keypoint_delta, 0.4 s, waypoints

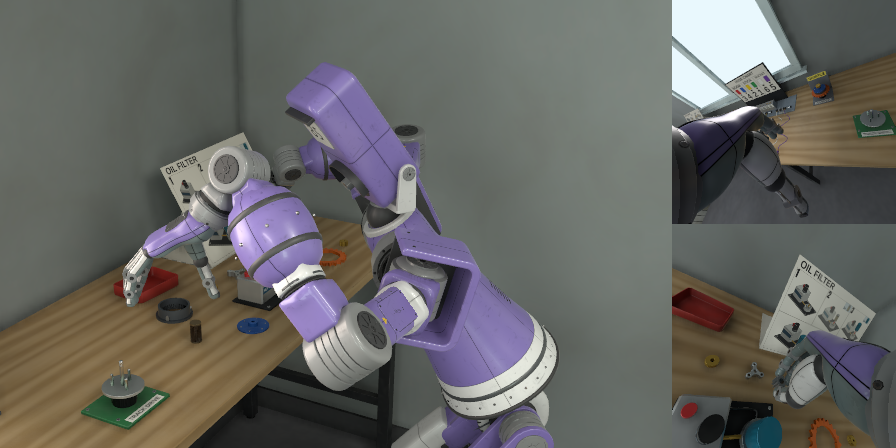R -184 781 1986, 0 100 0, -66 0 75, 11, tips 15 33 124, 24 62 125, 6 57 125, -10 43 56. L -238 553 1138, 0 100 0, 100 0 6, 96, tips 15 12 123, 21 -106 124, 4 -106 125, -13 -107 122. Base. Camera 933, 0 36 93, 100 -1 0

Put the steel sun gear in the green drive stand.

R445500356496500510504500486t501513496i498491497m500495498r500500500 L500500500 B500500500
